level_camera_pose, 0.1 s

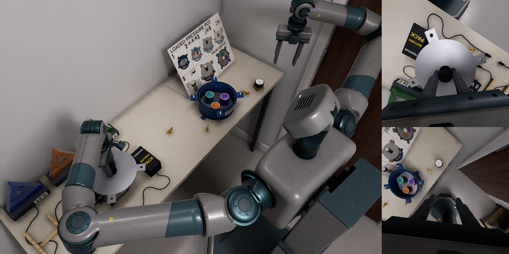R 406 862 1006, 0 100 0, 98 0 -18, 68. L -330 1048 576, 0 100 0, -5 0 -100, 42. Base. Camera 1189, -1 80 60, 100 1 0
R601716502500600500598500482068 L417762394500600500495500400042 B500500500

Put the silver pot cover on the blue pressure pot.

R602716502500600500598500482068 L433760410500600500494500400032
